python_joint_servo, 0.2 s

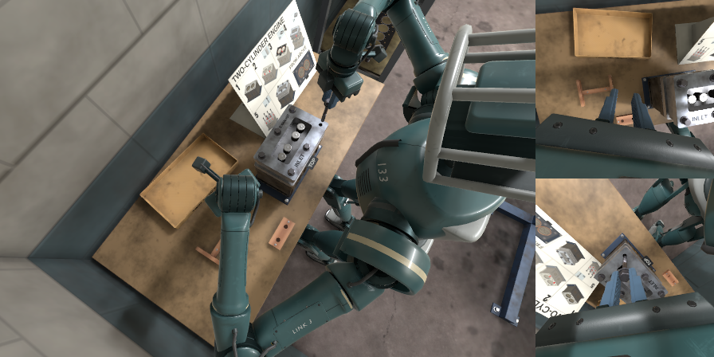R joints 109 32 -72 119 -61 106 -147, 306 -91 326, -1 0 -100, -87 50 1, 16. L joints 84 64 -55 125 -88 100 38, 403 243 282, 32 -13 -94, -36 -93 0, 25. Torso joints 353. Base. Camera 230 339 898, 17 -27 -95, -86 -52 -1
right.servo_j([1.898, 0.562, -1.248, 2.071, -1.063, 1.848, -2.559])
right.gripper.move(0.016)
left.servo_j([1.469, 1.125, -0.967, 2.184, -1.533, 1.740, 0.670])
left.gripper.move(0.025)
torso.move(0.353)
base.move(0.000, 0.000, 0.000)

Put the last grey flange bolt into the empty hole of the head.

right.servo_j([1.880, 0.563, -1.257, 2.088, -1.083, 1.834, -2.553])
right.gripper.move(0.000)
